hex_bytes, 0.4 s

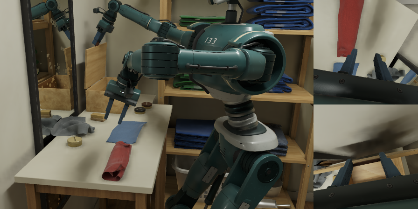R -312 200 1735, -49 86 9, 16 -1 99, 60. L -140 380 1050, -34 94 4, -94 -34 2, 38. Base. Camera 542, 1 30 95, 100 -2 0

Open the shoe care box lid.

86C7FF8468008008007B5800800800800800800A6B800800800
